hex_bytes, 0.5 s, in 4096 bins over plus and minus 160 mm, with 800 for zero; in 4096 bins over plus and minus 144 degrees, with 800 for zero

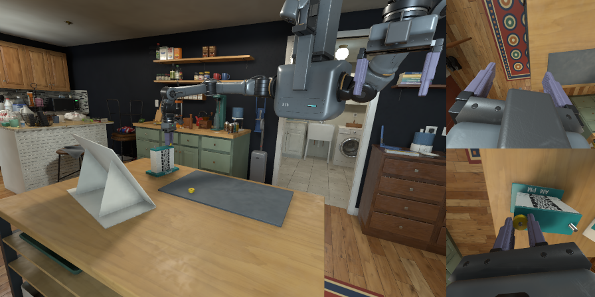R -313 259 1195, 0 100 0, -26 0 -97, 27. L 336 -38 432, 0 100 0, -73 0 69, 94. Base. Camera 432, 1 23 97, 100 -5 0

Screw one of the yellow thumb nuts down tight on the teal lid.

7F68078007FE7FF5A999F800800800800800800000800800800
